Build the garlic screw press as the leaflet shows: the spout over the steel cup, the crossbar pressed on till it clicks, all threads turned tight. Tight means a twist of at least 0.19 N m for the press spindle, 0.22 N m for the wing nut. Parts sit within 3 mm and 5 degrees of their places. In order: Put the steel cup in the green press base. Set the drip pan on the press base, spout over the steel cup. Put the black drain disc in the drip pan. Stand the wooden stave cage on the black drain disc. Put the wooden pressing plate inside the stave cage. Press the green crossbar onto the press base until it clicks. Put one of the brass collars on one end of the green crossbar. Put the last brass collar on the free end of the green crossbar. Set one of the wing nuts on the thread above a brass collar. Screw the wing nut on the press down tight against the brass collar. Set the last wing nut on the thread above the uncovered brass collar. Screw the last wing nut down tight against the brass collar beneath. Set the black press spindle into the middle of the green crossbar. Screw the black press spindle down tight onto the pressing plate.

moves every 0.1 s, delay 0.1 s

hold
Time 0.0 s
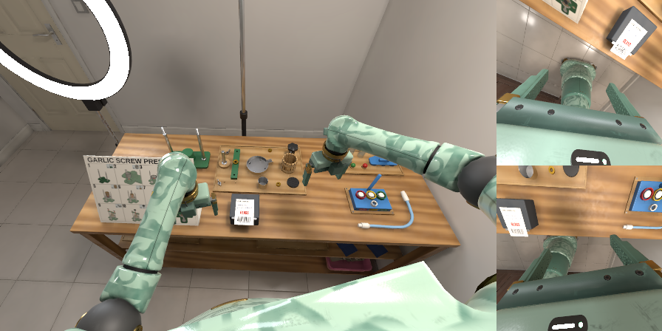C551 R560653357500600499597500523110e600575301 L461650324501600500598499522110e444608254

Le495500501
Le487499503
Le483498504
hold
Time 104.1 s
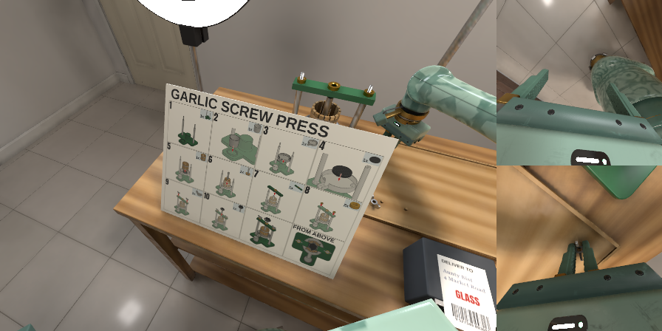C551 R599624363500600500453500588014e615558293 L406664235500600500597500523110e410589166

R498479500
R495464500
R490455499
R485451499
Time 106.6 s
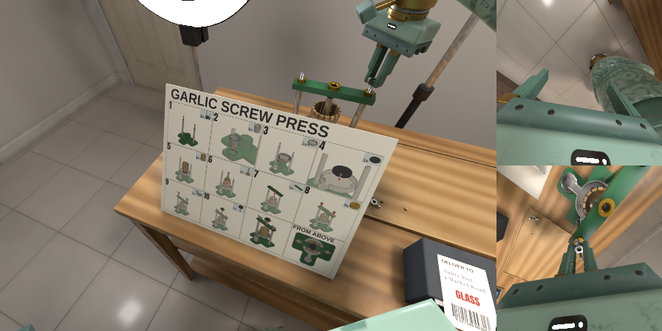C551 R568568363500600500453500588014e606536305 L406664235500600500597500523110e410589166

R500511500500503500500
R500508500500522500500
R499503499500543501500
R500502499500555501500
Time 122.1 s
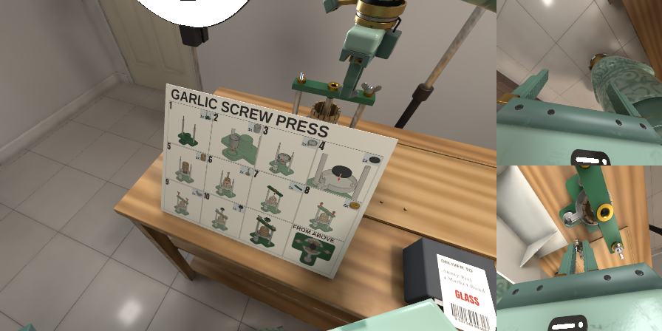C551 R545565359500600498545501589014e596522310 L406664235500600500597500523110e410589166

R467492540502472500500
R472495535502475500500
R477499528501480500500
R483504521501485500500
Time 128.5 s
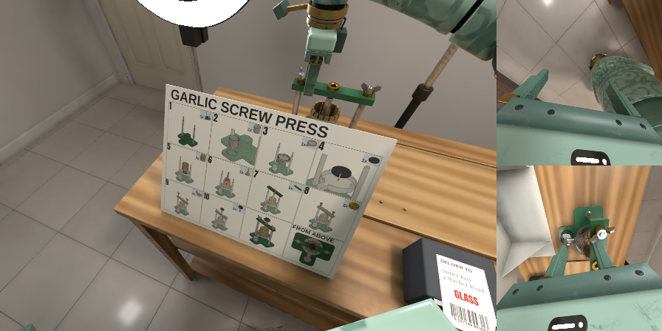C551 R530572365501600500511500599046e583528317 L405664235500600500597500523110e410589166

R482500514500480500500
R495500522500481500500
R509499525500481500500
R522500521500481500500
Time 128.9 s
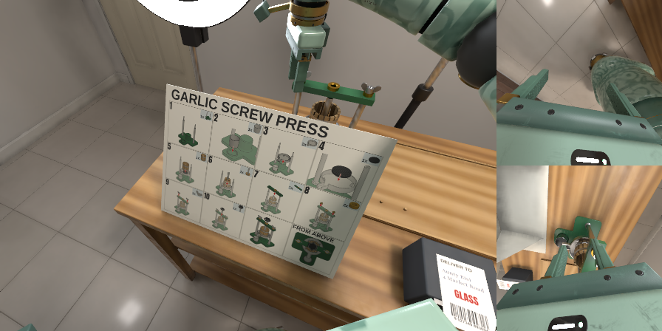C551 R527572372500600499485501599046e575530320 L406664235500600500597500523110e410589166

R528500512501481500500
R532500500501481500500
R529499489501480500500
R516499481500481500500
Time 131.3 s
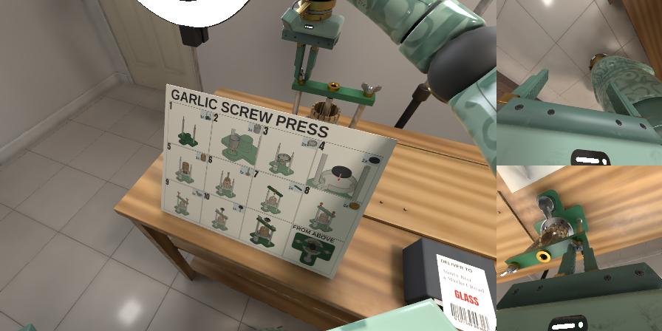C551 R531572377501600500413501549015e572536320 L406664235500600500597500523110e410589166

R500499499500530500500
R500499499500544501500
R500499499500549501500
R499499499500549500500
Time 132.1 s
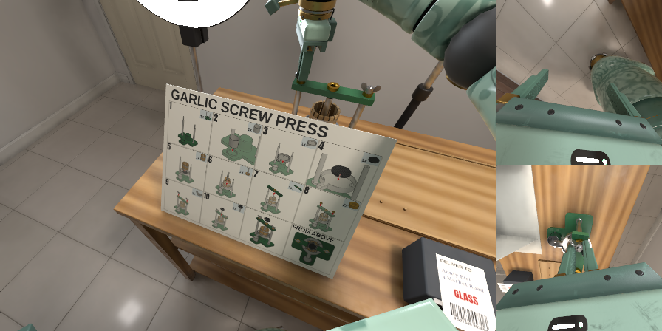C551 R531572377500600499530501596015e574529320 L405664235500600500597500523110e410589166

R500500500500550500500
R500500500500539500500
R500500500500520500500
hold
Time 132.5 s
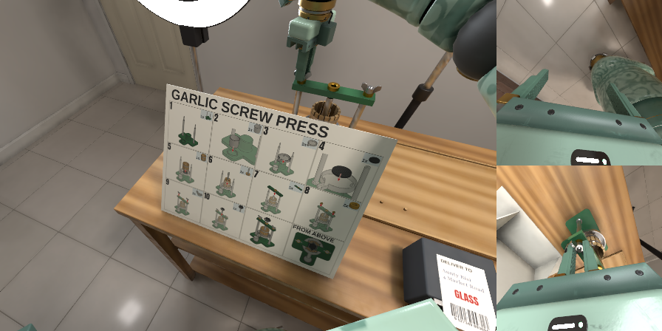C551 R531572377500600499566500575015e574526319 L405664235500600500597500523110e410589166

R500500500500503500500
hold
hold
R500500500500502500540
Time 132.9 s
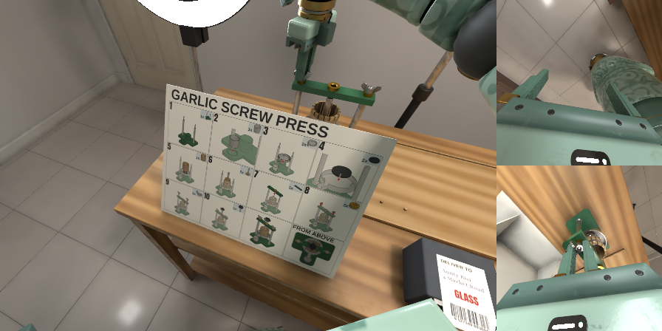C551 R531572377500600500567500575015e574526319 L406664235500600500597500523110e410589166

R500500500500502500540
R501499500500501500540
R501499500500501500514
hold
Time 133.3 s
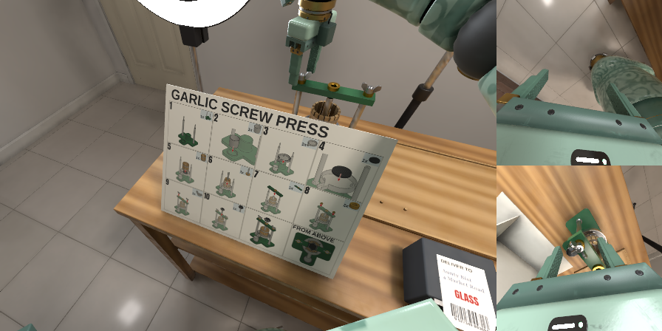C551 R531572377500600499568500574068e574526319 L406664235500600500597500523110e410589166

hold
R500493499
R501480498500499500500
R506474497500498500500
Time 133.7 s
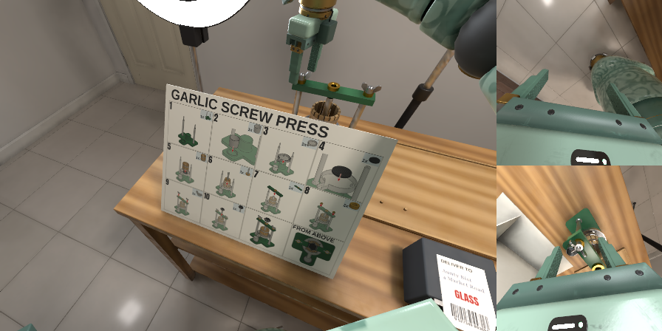C551 R532568377500600499568500574068e574524319 L406664235500600500597500523110e410589166

R515480494500496500500
R528492489500493500500
R541502484500489500500
R548508482500487500500
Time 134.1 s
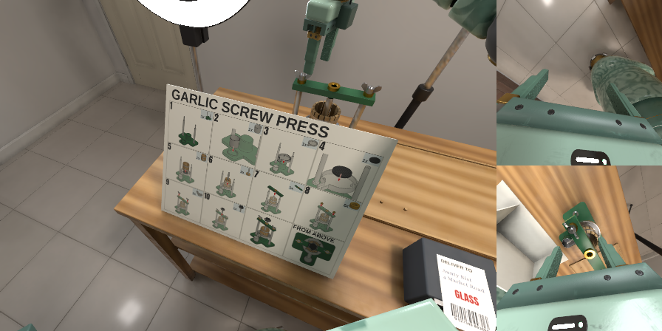C551 R542564373500600500560500580068e585523315 L406664235500600500597500523110e410589166

R550509481500487500500
R550510480499487500500
R550510480499487500500
R550511480499487500500
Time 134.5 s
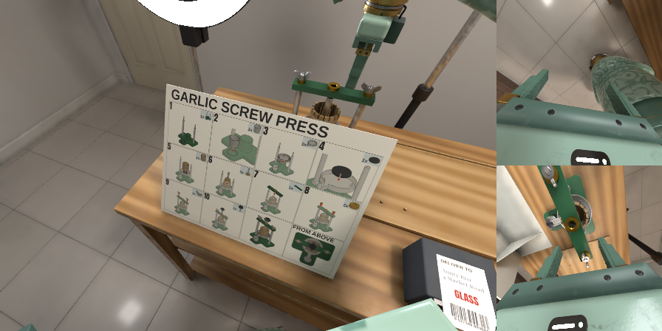C551 R566568364500600500541500591068e604528306 L406664235500600500597500523110e410589166

R551512480500487500500
R550513481500487500500
R550515481499487499500
R548515482499487499500
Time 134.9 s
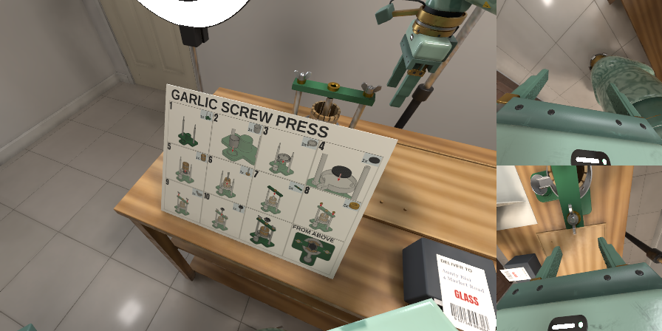C551 R587574356500600500523500597068e618533294 L405664235500600500597500523110e410589166

R548516481500487500500
R549516481500487500500
R549516481500487500500
R549516482500487500500
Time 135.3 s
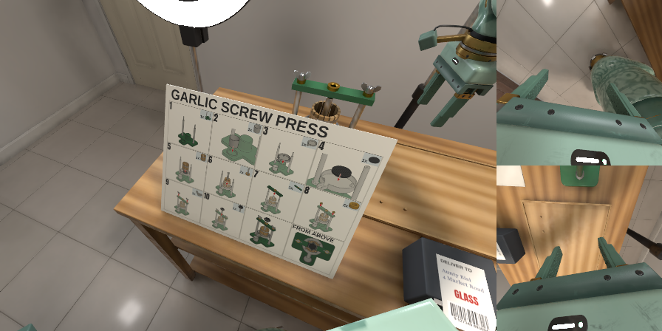C551 R608581348500600500504500600068e627537281 L405664235500600500597500523110e410589166

R547515482500488499500
R543514483500489499500
R539513485500489500500
R532511488500491500500
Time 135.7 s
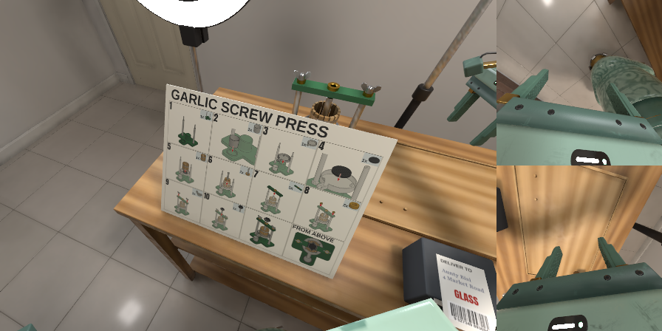C551 R624587342500600500490500599068e632537270 L405664235500600500597500523110e410589166

R524508491500494499500
R515505494500496499500
R506501497
hold
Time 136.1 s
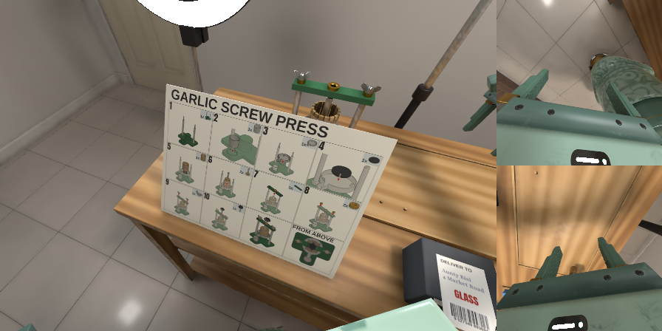C551 R631589340500600500483500599068e633537267 L405664235500600500597500523110e410589166

hold
hold
R500500500 B498498501
B494492505
B488484510
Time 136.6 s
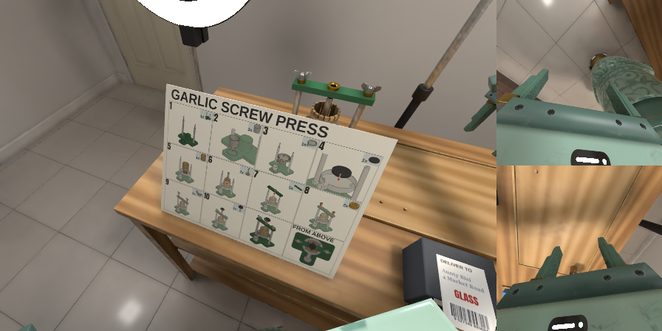C551 R631589340501600500483500599068e634537267 L406664235500600500597500523110e410589166

B482476514
B478471517
B476469519
B477470518
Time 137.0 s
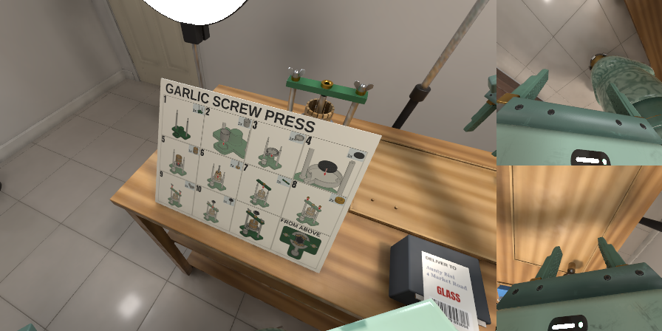C551 R631589340500600500483500599068e634537267 L405664235500600500597500523110e411589164

B480473516
B485479512
B491487508
hold
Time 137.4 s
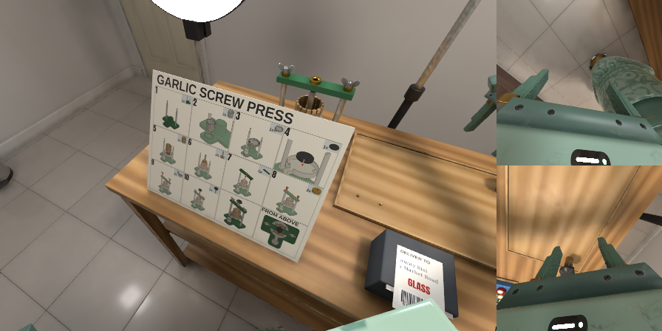C551 R631589340500600500483500599068e632537267 L405664235500600500597500523110e409589166

hold
hold
hold
hold
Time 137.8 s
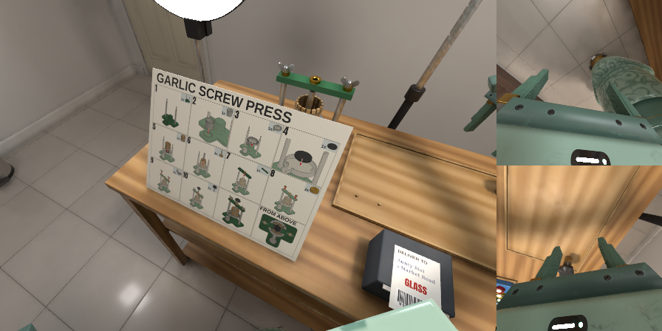C551 R631589340501600500483500599068e633537267 L405664235500600500597500523110e410589166

hold
hold
R506501497500495500500
R513502494500490500500
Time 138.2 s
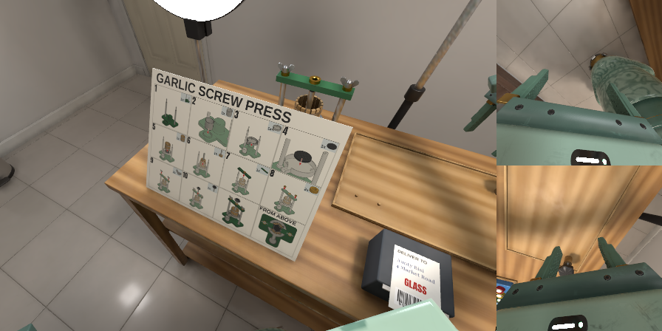C551 R631589340501600500482500598068e633537267 L406664235500600500597500523110e410589166

R519504492500486500500
R521505492500483500500
R523505491500481500500
R523504490500481500500
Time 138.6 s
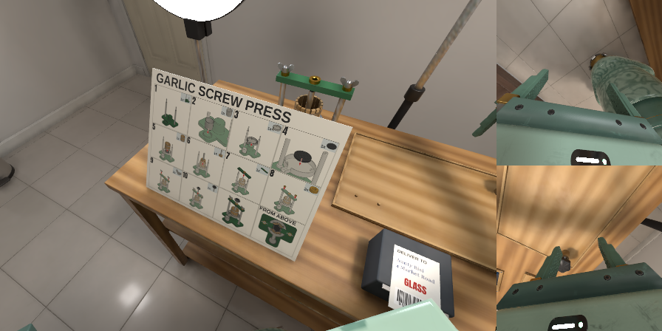C551 R640591336500600500458501591068e634536263 L405664235500600500597500523110e410589166

R523504490500482500500
R524505490500482500500
R523505491500481500500
R523505491500481499500
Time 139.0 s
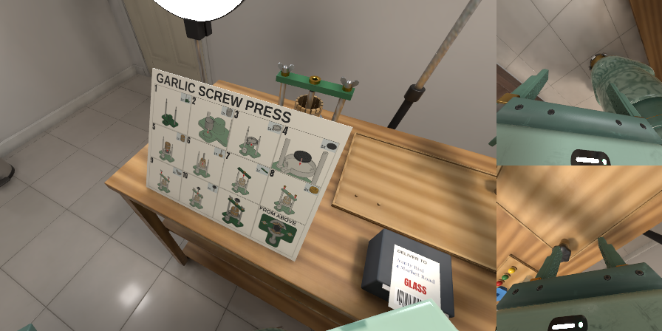C551 R649593332500600500438500578068e634536261 L405664235500600500597500523110e410589166

R523504491500482499500
R522504491500482500500
R520504492500484500500
R517503493501487500500
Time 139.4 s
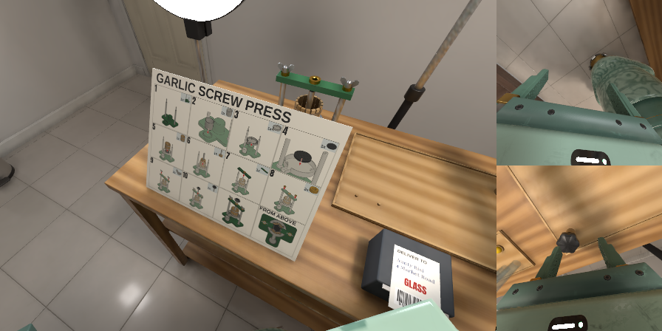C551 R659596328500600499418500557068e635536260 L405664235500600500597500523110e410589166

R513502494501489499500
R509501495500492499500
R505501498
R502500500500499500500
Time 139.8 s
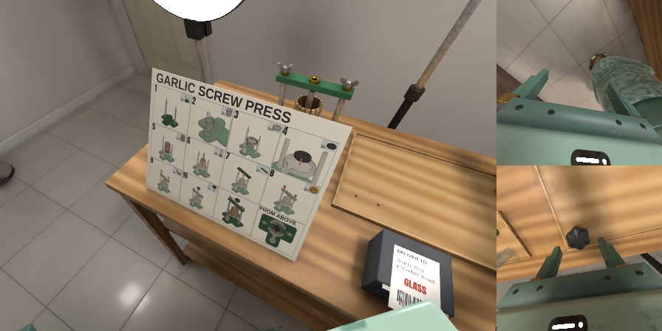C551 R664596326501600500412501547068e635536260 L405664235500600500597500523110e410589166

hold
hold
R500510500
R500520500
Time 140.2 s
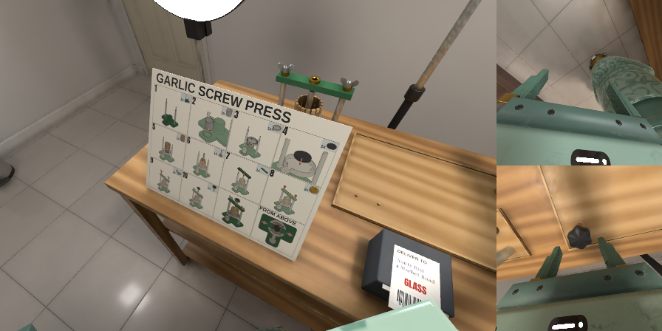C551 R664597327501600500412500547068e635536260 L405664235500600500597500523110e410589166

R500524499500499500500
R500522499
R500518500
R500513500
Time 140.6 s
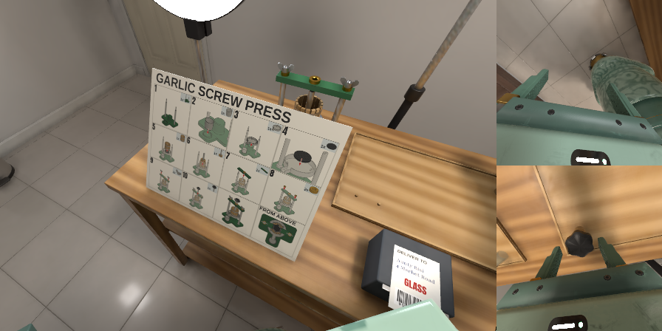C551 R664607326501600500411501546068e634537262 L405664235500600500597500523110e410589166

R500507500
hold
hold
hold
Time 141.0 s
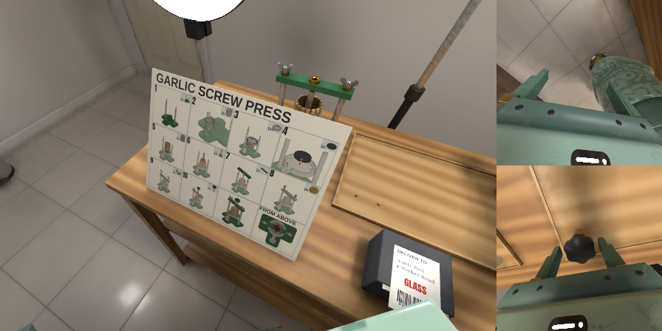C551 R664609326501600500411501546068e634537262 L405664235500600500597500523110e410589166

R500499500500500500460
R500499500500500500460
R500499500500500500460
R500500500500500500490
R500491500500500500490
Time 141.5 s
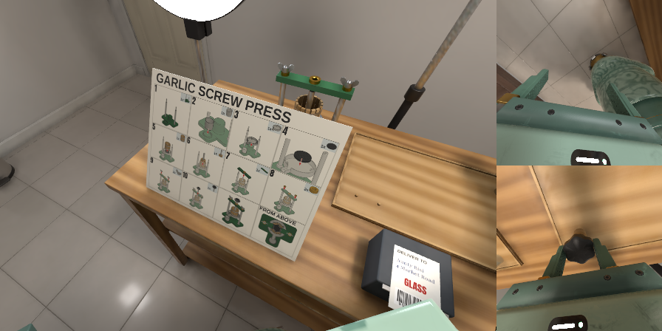C551 R664609326501600500411501546051e634537262 L405664235500600500597500523110e410589166

R499477499500500500490
R498466500500499500500
R495462501500497500500
R490469504500493500500
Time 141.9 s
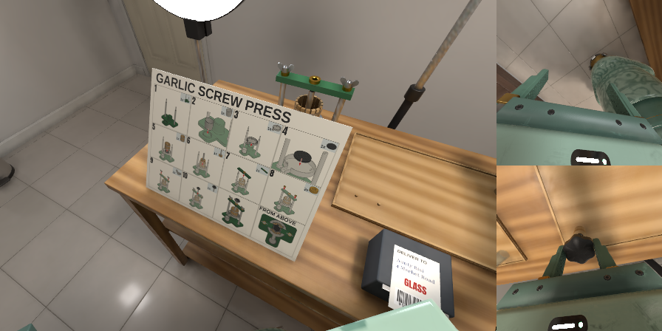C551 R663599327501600500411501545051e635536260 L405664235500600500597500523110e410589166

R483484506500487500500
R477497509499483500500
R475504510499481500500
R474506510500481501500
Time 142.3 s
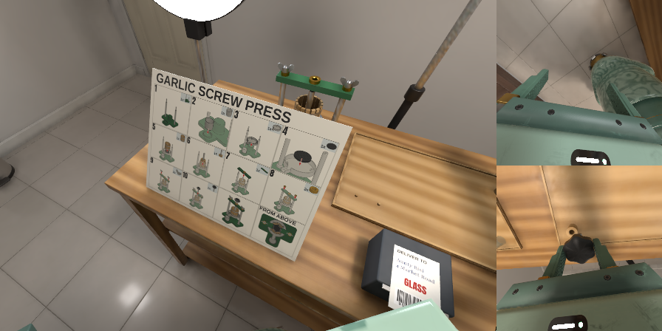C551 R655594330501600499403501523051e635536260 L405664235500600500597500523110e410589166

R475506509500481501500
R474506509500480500500
R474506510500481500500
R476506509500482500500
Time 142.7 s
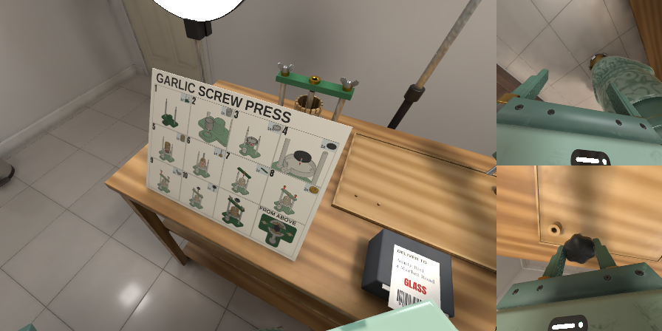C551 R645596334501600500400501498051e634536262 L405664235500600500597500523110e410589166

R480505507500484500500
R484504506500487500500
R487503505500491501500
R491502503500494501500
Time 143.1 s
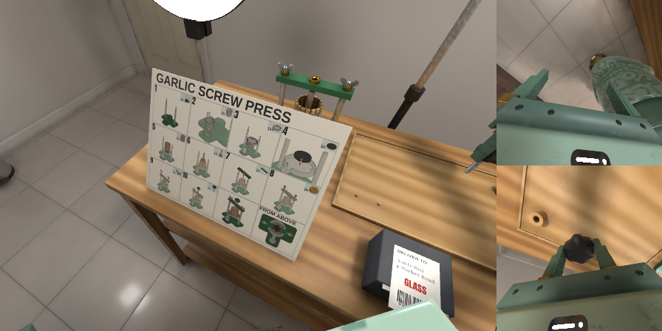C551 R637599337501600500403501477051e633537265 L405664235500600500597500523110e410589166

hold
hold
hold
B502503498
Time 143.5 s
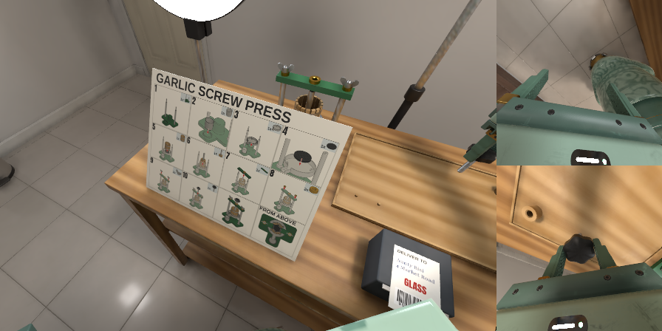C551 R635599337500600500404500473051e633537265 L405664235500600500597500523110e410589166

B508511493
B516522485
B523531479
B527536476
